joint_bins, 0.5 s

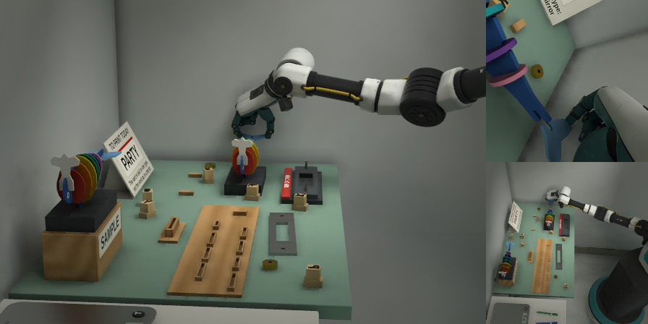R joints 44 57 46 24 -55 -19, 434 -821 876, -20 -45 -87, 92 -39 0, 35, tips 16 12 124, 15 80 125, 7 44 68, -10 41 60, -22 40 55. Torso joints 258. Base. Camera 1030 1003 1326, -29 -92 -26, -95 30 0

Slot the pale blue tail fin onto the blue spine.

110 130 152 133 119 147 53 128 128 128 128 128 128 128 128 128 128 128 128 128 128 128 128 128 128 128
